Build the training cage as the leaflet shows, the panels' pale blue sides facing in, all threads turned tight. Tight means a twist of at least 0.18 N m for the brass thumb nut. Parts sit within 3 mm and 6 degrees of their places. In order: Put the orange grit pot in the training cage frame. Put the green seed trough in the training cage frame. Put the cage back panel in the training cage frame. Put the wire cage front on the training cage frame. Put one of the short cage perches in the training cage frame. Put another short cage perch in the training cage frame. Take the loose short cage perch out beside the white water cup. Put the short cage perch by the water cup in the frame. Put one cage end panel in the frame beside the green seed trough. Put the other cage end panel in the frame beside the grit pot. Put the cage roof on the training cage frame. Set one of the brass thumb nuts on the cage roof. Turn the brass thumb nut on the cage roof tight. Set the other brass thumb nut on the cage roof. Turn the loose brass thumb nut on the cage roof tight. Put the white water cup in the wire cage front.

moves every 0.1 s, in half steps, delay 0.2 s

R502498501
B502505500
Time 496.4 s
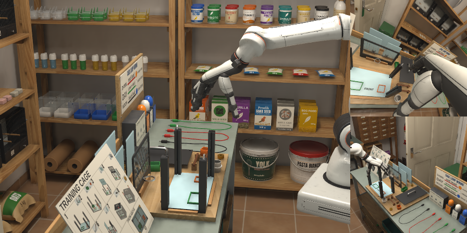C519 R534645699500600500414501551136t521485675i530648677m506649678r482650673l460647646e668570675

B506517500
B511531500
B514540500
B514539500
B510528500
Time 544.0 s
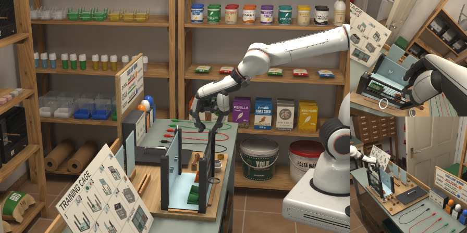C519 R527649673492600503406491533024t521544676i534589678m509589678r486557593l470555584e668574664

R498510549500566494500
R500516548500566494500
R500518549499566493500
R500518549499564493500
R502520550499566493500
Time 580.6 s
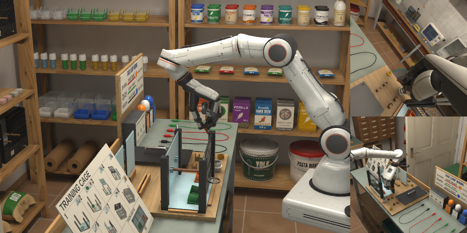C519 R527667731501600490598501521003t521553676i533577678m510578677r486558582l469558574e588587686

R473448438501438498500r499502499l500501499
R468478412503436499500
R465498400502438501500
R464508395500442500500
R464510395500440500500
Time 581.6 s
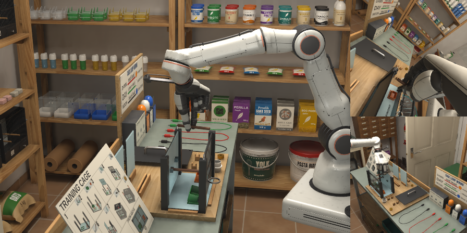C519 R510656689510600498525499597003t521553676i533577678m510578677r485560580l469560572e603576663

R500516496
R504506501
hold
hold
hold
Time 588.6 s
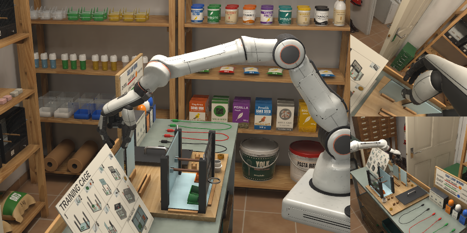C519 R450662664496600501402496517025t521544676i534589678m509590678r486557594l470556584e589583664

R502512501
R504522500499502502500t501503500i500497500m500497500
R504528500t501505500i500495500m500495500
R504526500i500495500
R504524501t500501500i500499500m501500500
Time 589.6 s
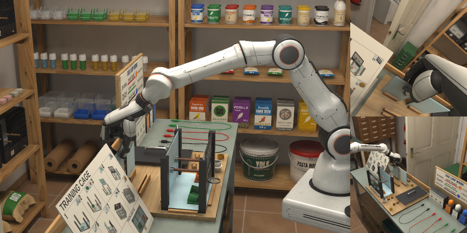C519 R450672664495600500402495518010t522552676i534583678m509583677r486557593l470556584e588584664

Rt501510496i499495498m500494498r500500499l501500499
Rt502523490i498488495m499488495r500501497l500500497
Rt503531485i497483493m499485492r500500496l501500496
Rm499486493r500500496l501501497
Ri497483494m499485493r500501496l501501497
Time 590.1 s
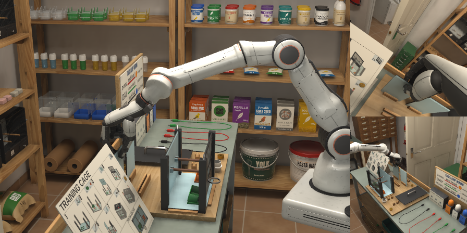C519 R450672664494600501402494518000t522558674i533579677m509579676r486558590l470556581e588584664

Rr500501496l500501497
Ri496483493r499501496l500501497
Rt503530486r499501496l500501497
R502494501
R502484501r500501497l500501498
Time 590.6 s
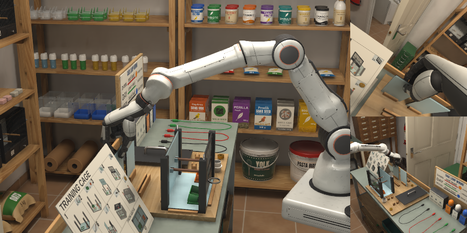C519 R450672664494600501402494518000t522558674i533578677m509579676r486558584l470558576e588584664

R504468501
R504440500r500502498l500501499
R506414500500498500500
R510398497500494500500
R517394496500488500500
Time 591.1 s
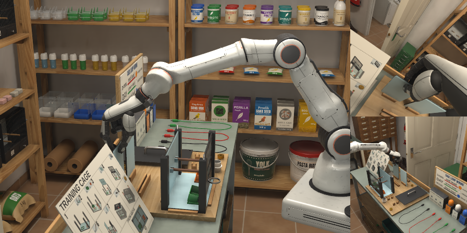C519 R450665664494600500402494518000t522559674i533578677m509579676r486560580l469559573e590583664

R525392491500480500500
R537398487498474499500
R550404481498462499500
R560416479500454500500
R565434477498450499500
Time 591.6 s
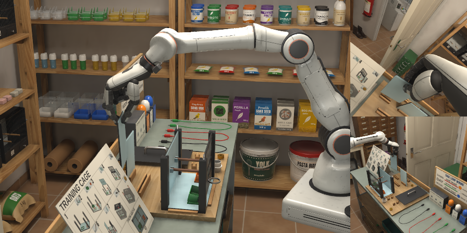C519 R455637662494600500400494504000t522559674i532578677m509578676r486561579l469560572e596579665

R567450473499446497500
R569460474499446497500
R569462474498446499500
R568464475497446497500
R568464475497446497500
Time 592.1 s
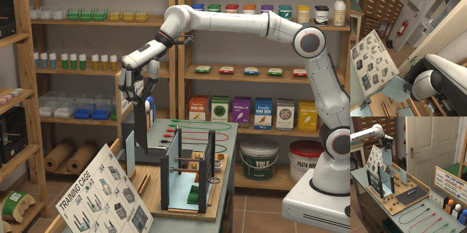C519 R472620655494600498410493457000t522559674i532578677m509578676r486561579l469560572e606575667

R569466474497446497500
R571466474499446497500
R568472475500446496500
R566486475498446495500
R564512474498448495500
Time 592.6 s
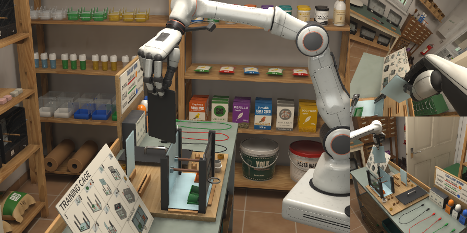C519 R490610647494600494442492419000t522559674i532578677m509578676r486561579l469560572e608574668

R560538479500454496500
R540554486500470496500
R519556495500486496500
R507540499
R504520501
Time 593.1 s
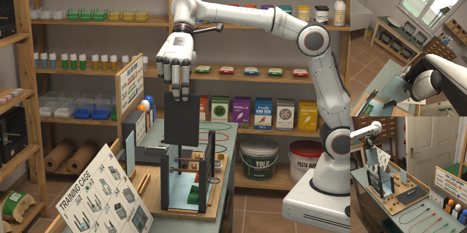C519 R505615641497600493481493402000t522559674i532578677m509578676r486561579l469560572e609574668

hold
hold
hold
hold
R503500503498500499500t503529487
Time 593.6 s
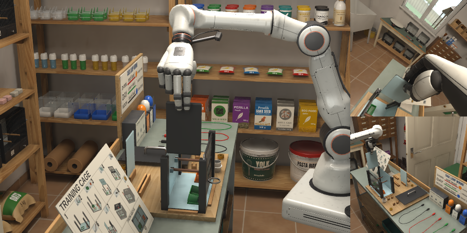C519 R506621641499600493483493402000t522559674i532578677m509578676r486561579l469560572e609574668

R505504504496498500500
R504506506495498502500
R506504507495500502500
R505506504
R504508501498500499500
R504508501
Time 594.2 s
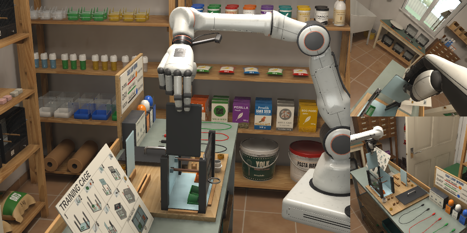C519 R506622642499599489483489402000t522558674i532578677m509578676r486561579l469560572e609574668

R504508501
hold
hold
hold
R501506503
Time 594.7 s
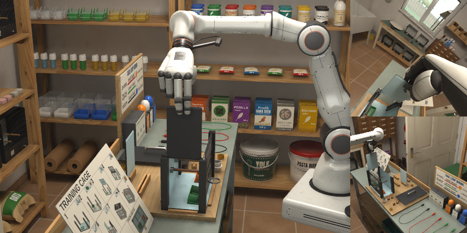C519 R506625642499599488483488402000t522558674i532578677m509578676r486561579l469560572e609573668

R501518503
R501540503
R502558501500500500500
R502572501
R504574501
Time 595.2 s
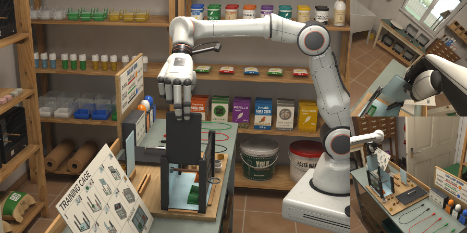C519 R506631642499599489483489402000t522558674i532578677m509578676r486561579l469560572e609574668

R504578501500500500500
R504576501
R504578501
R504576501
R504566501
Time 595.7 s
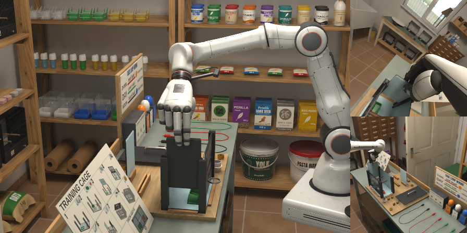C519 R506653642500599489483489402000t522558674i532578677m509578676r486561579l469560572e607574669

R504552501
R504534501
R502518501
R502506501
hold
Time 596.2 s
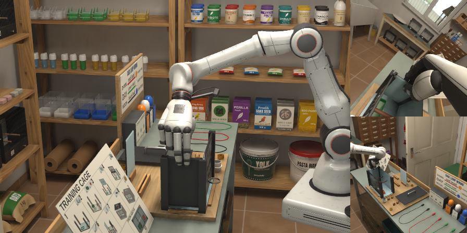C519 R506668642500599489483489402000t522558674i532578677m509578676r486561579l469560572e604576669

R504502501
hold
Rt502522491i498487494m499489494
R504500501t501507497i499495498m499496498
Rt500499500i500501500m500501500
Rt500499500i500501500m500501500
Rt500499500i500502500m500502500
Rt500498500i500502500m500502500
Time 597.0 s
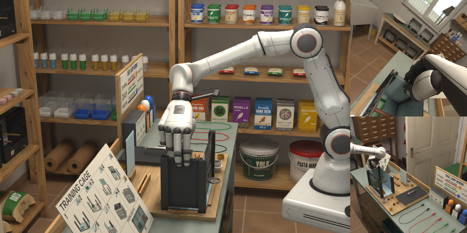C519 R506669642500599489483489402001t522557674i533579677m509579676r486561579l469560572e604576669

Rt500494500i500505500m500505500r500499502l500499502
Rt500492502i500506501m500505501r500496505l500500504
R502492501t500493502i501504501m500504501r500498508l500498505
R502472501i501502501m500502501r500499506l501497508
R500450504500502500500t500496501i501503500m500504501r500500503
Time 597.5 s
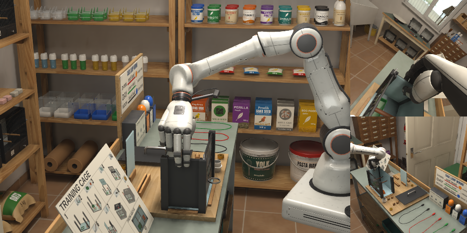C519 R506669642500599489483489402013t522550675i533585677m509585677r486559582l468559574e604576669

R486438525500516500500r500500503l501498504
R468438543500532500500i500502500r500500503l501500502
R454456561500546500500t500498500r500500503l501500502
R444478570502554501500r500500503
R442498576504556501500r500500503
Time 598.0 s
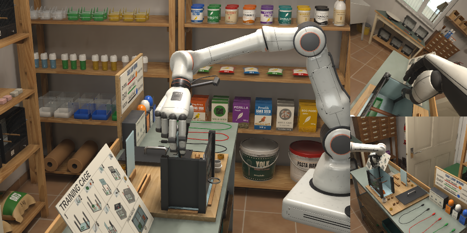C519 R502657646499599489471489405024t522544677i534589678m509590678r486558590l469556583e607574670

R439504577504558501500
R439508577504558501500
R439508577504558501500
R439508577504560501500
R440506575504558501500
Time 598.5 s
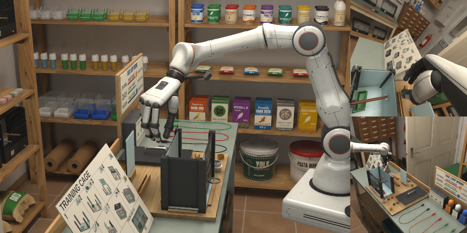C519 R485655667496600492427492432025t522543677i534590678m509590678r486558593l470556584e607575672

R440508575504558501500
R439508577506558502500
R441510573506558502500
R442512570504554501500
R454518557504544501500
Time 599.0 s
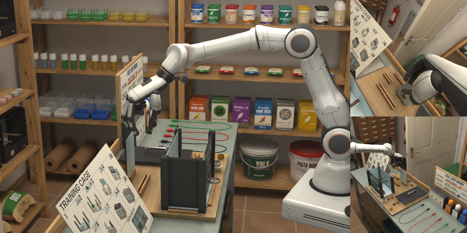C519 R468658688495600496402495480025t522543677i534590678m509590678r486558594l470556584e601577675

R466520542506532502500
R483512521505518504500
R495504507
hold
R502498501502500501500
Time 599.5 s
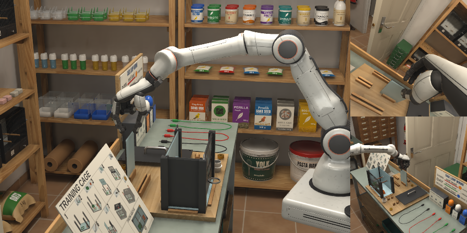C519 R456662701495600499401495516025t522543677i534590678m509590678r486558594l470556584e592582676

hold
R504500500
R504510500
R504520500500502500500t500502500i500498500m500497500
R504528501t500505500i500495500m500495500
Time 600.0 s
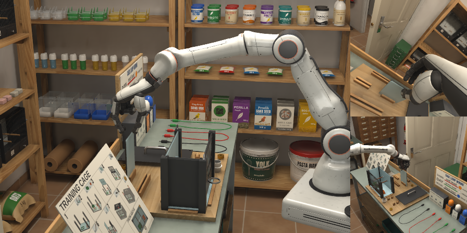C519 R456663701494600500402494517025t522543677i534590678m509590678r486558594l470556584e593582676

R504528501i500495500m500495500
R504526501t500501500i500499500m500499500
R502522501t500507498i499497499m500496498r500500499l500500499
R503512499t500501500i500498500m500499500r500499500l500500501
Rt500504499i500498499m500498499l501500500
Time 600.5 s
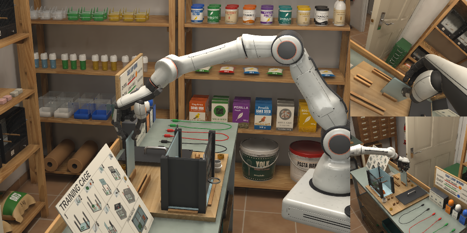C519 R456670701494600500402494518016t522547677i534585678m509585678r486558594l470556584e591583676

R504498501t501510497i499495498m500495498r500500497l500500497
Rt500502501i500498501m500498501r499500500l500499500
Rt499499502m500498502r500500501l500500501
Rt499498500i500502500m499500500
Rt502519493i498490496m499489495r500501498l501501498
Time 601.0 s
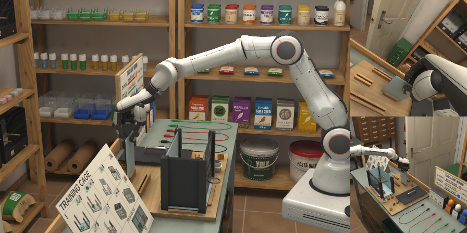C519 R456672701494600500402494518004t522555675i533581677m509580677r486557592l470555583e591583676

Rt500501500i500498500m500498500r500500501l500500501
Rt500497501i501503501m500501501r500500501l500500501
Rt501513496i499496498m500494497r500500499l500500499
Rt503529488i498488495m499487493r500500496l501501496
Rt504534484i497484493m499483491r500500496
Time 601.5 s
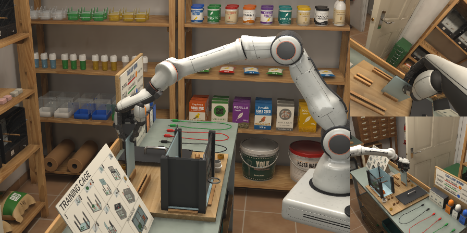C519 R456672701494600500402494518004t522554676i533580678m509579678r486557594l470556585e591583676

Rr500500496l501501496
Rt504533485i497484494m499482491r500500496l501501497
Rr500501496l501501497
Rr500501496l500501497
R502496501r499501496l500500497
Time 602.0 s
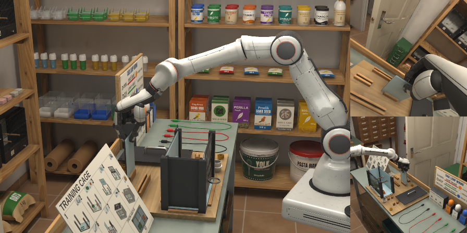C519 R456672701494600500402494518000t522559675i533578677m510578677r486557587l470557579e591583676

R502486501r499501496l500501497
R504470500
R504442500r500502498l500501498
R504418501
R506398502501502498500r500502498
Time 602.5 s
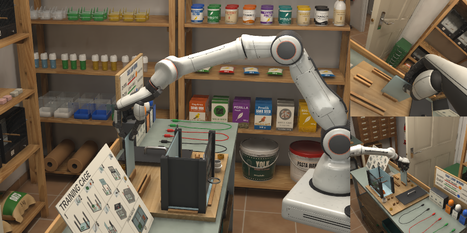C519 R456669701494600500402494518000t522558675i534578677m511578677r486558582l469559574e592582676

R510390502501506498500
R517388500500512500500
R527390502500518500500
R542398502500528500500
R555406503500538500500
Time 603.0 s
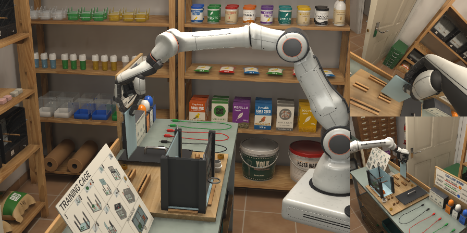C519 R458643701494600501403494522000t523558675i534578677m511578677r486560580l469559573e596580674

R566424501501546498500
R572450503501552496500m497482490r499501499
R574468504501554498500
R574476504501554498500
R577478503501554496500
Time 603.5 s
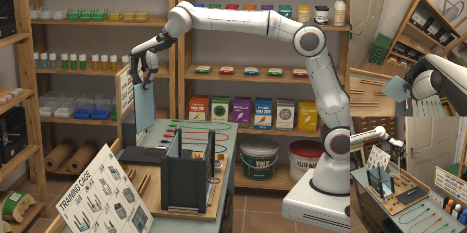C519 R473621702495600502418494557000t523558675i534578677m511578677r486561580l469559573e608574669

R577480503501554496500
R576480504501554496500
R576480504500554496500
R575484502500554496500
R574488504500554494500
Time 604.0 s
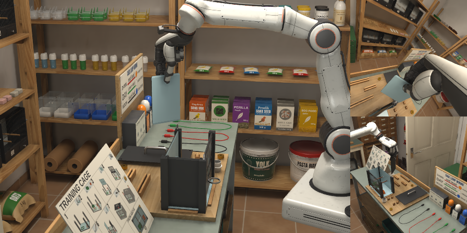C519 R493615703495600505457493590000t523558675i534578677m512578677r485561579l469559573e617571666

R574500504500556494500
R569514504500552496500
R554534504500540496500t504533485i497485494m496481490
R535546503500524494500
R516540502500512494500
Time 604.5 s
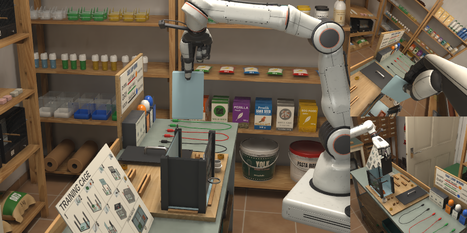C519 R512613704498600506506494600000t523558675i534578677m512578677r485561579l469559573e619571665

R506524500
hold
R504502501
hold
R502500501
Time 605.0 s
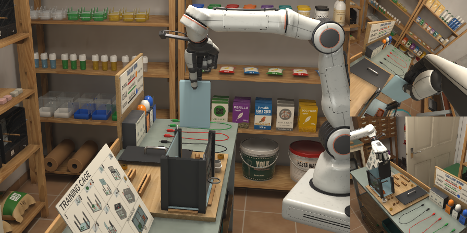C519 R517621704501600506518494598000t523558675i534578677m512578677r485561579l469559573e618571665

hold
hold
R503502499502498501500
R501506496503496499500t505533484i496486494m495480489
R501508496503496499500
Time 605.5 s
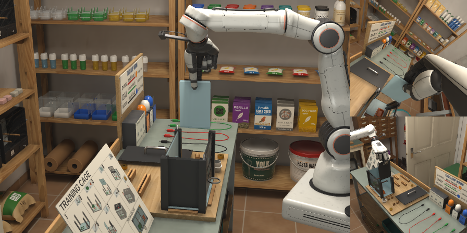C519 R517621704501600507517493598000t523558675i534578677m512578677r485561579l469559573e618571665

R501508498i497485494m499482490
R503508499502500501500t504533484i497482493m504489494
R504510501
R504506501t500532485m500487493
hold
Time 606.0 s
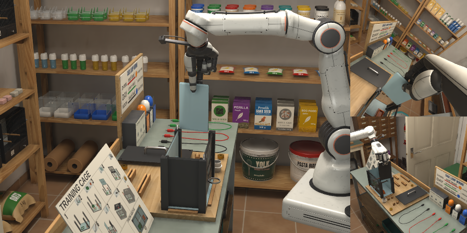C519 R517624704502600509515491598000t526559675i534581678m508575676r485561579l469559573e619571664

hold
R502500501
R502494501t499532485m499486492
R501490503
R501486503
